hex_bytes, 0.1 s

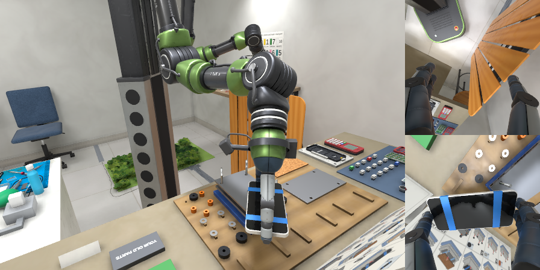R 100 295 370, 0 100 0, 22 0 98, 126, tips 0 -80 142, 12 79 143, -12 80 143. L 269 219 1206, 1 100 0, 58 0 82, 126, tips 0 75 145, 12 -74 147, -12 -74 147. Base. Camera 429, -2 37 93, 100 7 0

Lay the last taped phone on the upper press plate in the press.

7FB8A67E97F881571E000800800800800800800800800800800800800800800800000800800800800800800800800800800800800
